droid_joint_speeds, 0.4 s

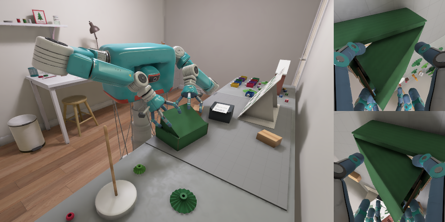R joints 92 64 -98 135 46 -43 -29, 414 -113 112, 43 45 -78, -77 64 -5, 100, tips 0 -56 123, 52 0 123, 0 57 123, -57 0 123. L joints 49 28 -45 127 -140 89 121, 412 21 114, 44 -46 -77, 76 65 4, 100, tips 0 56 123, 54 0 123, 0 -57 123, -57 0 123. Torso joints 382. Base. Camera 901 -561 464, -67 60 -43, 66 75 2

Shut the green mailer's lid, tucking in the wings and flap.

[0.04, -0.19, 0.17, -0.18, 0.65, -0.31, -0.50, 0.22, 0.000, 0.000, 0.000, 0.006, 0.000, -0.003, 0.000, 0.000, 0.000, 0.000, 0.000, 0.000, 0.25, -0.12, -0.07, -0.24, 0.23, 0.28, -0.05, 0.21, 0.000, 0.000, 0.000, 0.003, 0.000, -0.003, 0.000, 0.000, 0.000, 0.000, 0.000, 0.000, -0.006, 0.000, 0.000, 0.000]
